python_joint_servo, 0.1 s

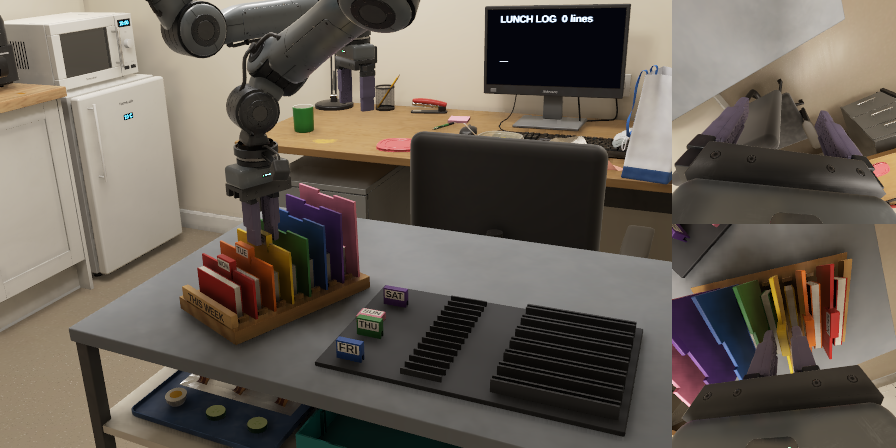R joints 54 4 -117 93 -62 -37 73, 212 11 967, 0 0 -100, -96 -26 0, 24. L joints 23 4 10 75 0 -98 -11, 555 350 1088, 0 0 -100, 0 100 0, 94. Torso joints 731. Base. Camera -128 -1056 1410, 38 85 -36, 91 -42 -4
right.servo_j([0.946, 0.073, -2.044, 1.625, -1.075, -0.648, 1.269])
right.gripper.move(0.024)
left.servo_j([0.401, 0.078, 0.182, 1.309, 0.001, -1.716, -0.199])
left.gripper.move(0.094)
torso.move(0.731)
base.move(0.000, 0.000, 0.000)

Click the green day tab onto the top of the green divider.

right.servo_j([0.953, 0.076, -2.036, 1.643, -1.094, -0.649, 1.286])
